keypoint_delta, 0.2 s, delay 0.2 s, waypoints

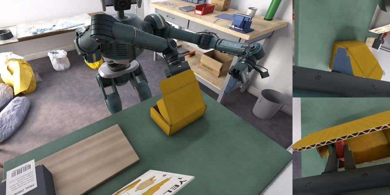R 173 463 570, 36 73 -58, -86 1 -51, 13. L 362 460 552, -56 66 -50, -56 -75 -36, 0. Base. Camera 580, -1 67 74, 100 1 0

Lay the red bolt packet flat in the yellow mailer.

R451509466540484527551499531 L500500500500501501500500501 B500500500
